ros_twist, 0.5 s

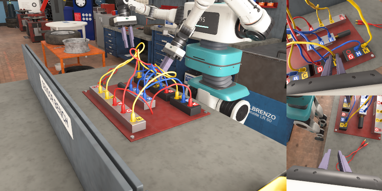R 329 -383 1050, -1 29 -96, 100 2 0, 30. L 374 -24 968, 51 -13 -85, -24 -97 0, 14. Base. Camera 1006 834 1342, -49 -77 -41, -84 54 1

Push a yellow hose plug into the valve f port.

right_twist: {linear: {x: 0.000, y: 0.000, z: 0.000}, angular: {x: 0.00, y: 0.00, z: 0.00}}
right_gripper: {position: 0.030}
left_twist: {linear: {x: 0.003, y: 0.001, z: -0.032}, angular: {x: 0.00, y: -0.03, z: 0.00}}
left_gripper: {position: 0.000}
cmd_vel: {linear: {x: 0.000, y: 0.000}, angular: {z: 0.000}}
